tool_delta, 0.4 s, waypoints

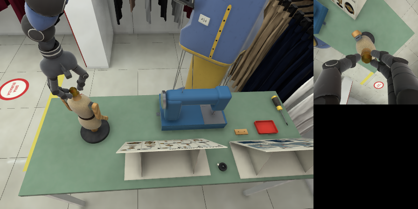R -313 547 445, -1 100 0, -80 0 -60, 26, tips 0 -25 176, 15 23 177, -15 24 178. Base. Camera 904, 2 82 57, 100 -3 0

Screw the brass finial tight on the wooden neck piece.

R498501500499500413504t500498500i500502500m500501500 B500500500
